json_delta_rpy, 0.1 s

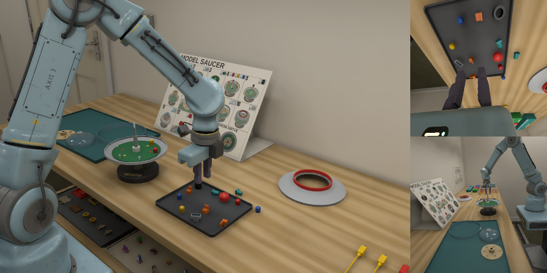R 454 -124 96, 0 0 -100, 100 6 0, 24. Base. Camera -133 -666 552, 67 62 -41, 68 -74 0

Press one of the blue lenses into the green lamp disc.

{"arm": {"position": {"x": -3.4, "y": 14.4, "z": -8.7}, "rotation": {"roll": 0.0, "pitch": 0.0, "yaw": -3.8}}}
